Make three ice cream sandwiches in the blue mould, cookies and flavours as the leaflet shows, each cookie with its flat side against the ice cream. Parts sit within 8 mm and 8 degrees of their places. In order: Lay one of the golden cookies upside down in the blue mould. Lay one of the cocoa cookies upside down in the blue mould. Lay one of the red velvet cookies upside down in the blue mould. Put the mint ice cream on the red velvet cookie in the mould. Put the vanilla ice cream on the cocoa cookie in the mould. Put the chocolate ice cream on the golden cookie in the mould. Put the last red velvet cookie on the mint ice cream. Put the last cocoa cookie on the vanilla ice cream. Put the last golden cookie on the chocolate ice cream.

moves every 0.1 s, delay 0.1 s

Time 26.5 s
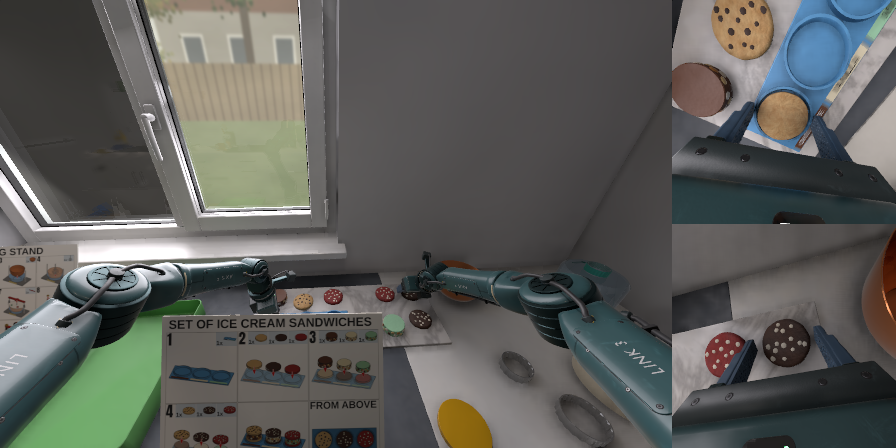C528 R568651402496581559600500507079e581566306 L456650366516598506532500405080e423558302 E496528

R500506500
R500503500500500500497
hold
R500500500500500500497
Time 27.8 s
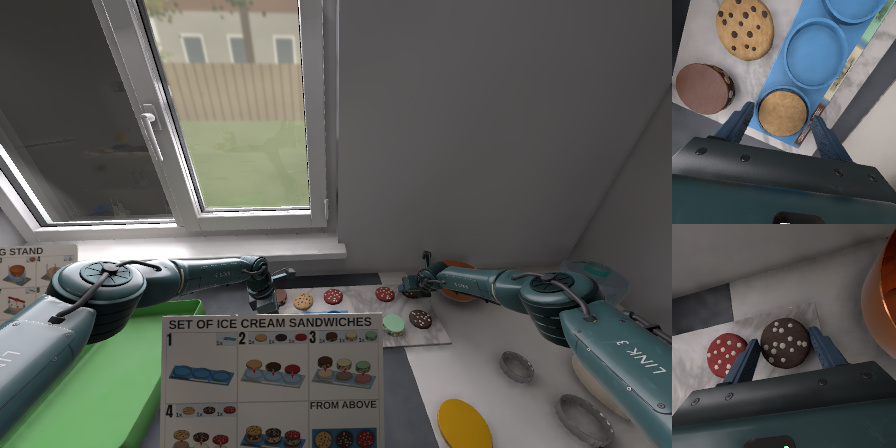C528 R567649401495581558600502506069e582565306 L456646366517598505532500405080e422556302 E496528

R483467486489503518500 L503462495501498492500
R476463480486504523500 L505457492502498487500
R471458476485504525500 L506454490502498485500
R468456473485504524500 L507454489502497486500e470477484
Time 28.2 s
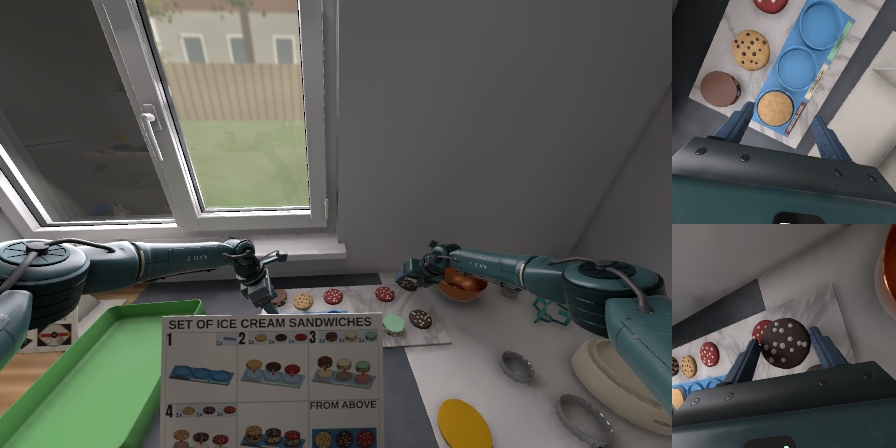C528 R559634394474586545595531497069e591558304 L457629364531595509535497406080e411546299 E496528

R466455472486503523500 L509454488502497487500
R465455471487503522500 L510455487501498487500
R465455470488504521500 L510455487501498487500
R465454470488503520500 L510455487502498487500
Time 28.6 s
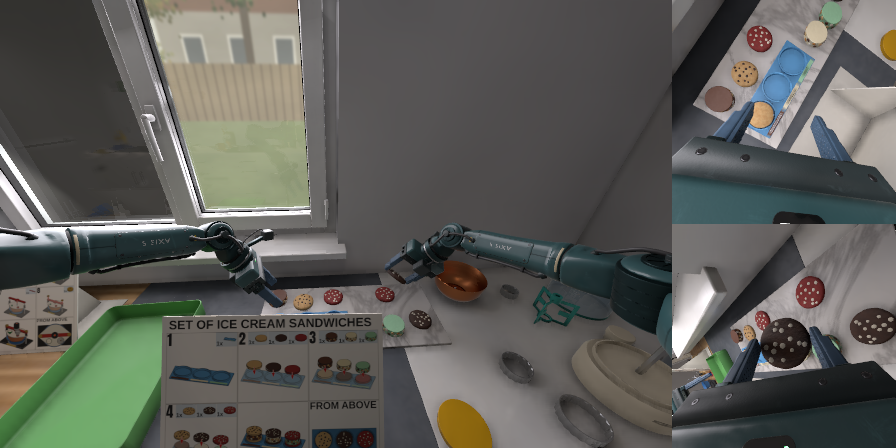C528 R544615382448580531579559483069e600551299 L461609358548587513538493408080e398538292 E496528

R464455470488503519500 L511455486502498488500
R464455470488503519500 L512456485501498488500
R464456470488503520500 L512456485501498487500e485490483
R464456470488503520500e509494493 L512456485502497487500
